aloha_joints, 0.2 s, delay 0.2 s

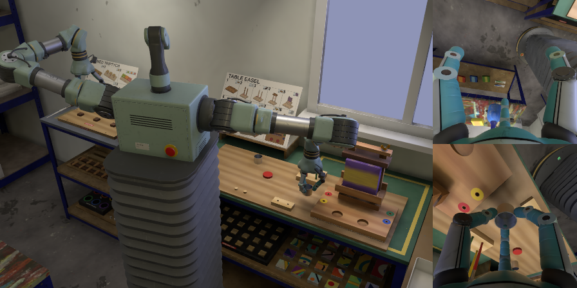R joints 53 88 -86 116 -127 72 97, 293 -475 110, 0 1 -100, -10 99 1, 34, tips 0 -24 146, 23 13 146, -21 12 146. L joints 38 113 -19 126 -102 117 -75, 243 459 441, 0 0 -100, 48 -88 0, 142, tips 0 82 147, 71 -41 147, -71 -41 147. Torso joints 469. Base. Camera -1136 -600 1131, 81 29 -50, 32 -95 -3
[0.656, 1.973, -0.332, 2.195, -1.783, 2.042, -1.307, 1.00, 0.000, 0.082, 0.147, 0.071, -0.041, 0.147, -0.071, -0.041, 0.147, 0.919, 1.534, -1.504, 2.023, -2.212, 1.249, 1.684, 0.24, 0.000, -0.024, 0.146, 0.023, 0.013, 0.146, -0.021, 0.012, 0.146, 0.469, 0.000, 0.000, 0.000]

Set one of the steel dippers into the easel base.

[0.651, 1.972, -0.328, 2.194, -1.785, 2.042, -1.306, 1.00, 0.000, 0.082, 0.147, 0.071, -0.041, 0.147, -0.071, -0.041, 0.147, 0.827, 1.652, -1.563, 1.766, -1.927, 0.989, 1.360, 0.13, 0.000, -0.012, 0.141, 0.007, 0.005, 0.139, -0.005, 0.004, 0.138, 0.469, 0.000, 0.000, 0.000]
